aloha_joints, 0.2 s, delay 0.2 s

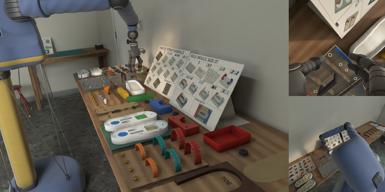R joints 91 40 -108 100 -73 -2 -63, 756 -236 75, -1 0 -100, -84 -54 1, 66, tips 0 -45 173, 15 43 174, -15 43 173. Torso joints 786. Base. Camera -33 -1858 474, 43 84 -32, 87 -48 -9
[1.592, 0.694, -1.892, 1.748, -1.271, -0.039, -1.095, 0.43, 0.000, -0.045, 0.173, 0.015, 0.043, 0.174, -0.015, 0.043, 0.173, 0.786, 0.000, 0.000, 0.000]

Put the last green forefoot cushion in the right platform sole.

[1.600, 0.508, -1.905, 1.575, -1.253, 0.012, -0.943, 0.43, 0.000, -0.044, 0.172, 0.015, 0.043, 0.174, -0.015, 0.043, 0.174, 0.784, 0.000, 0.000, 0.000]
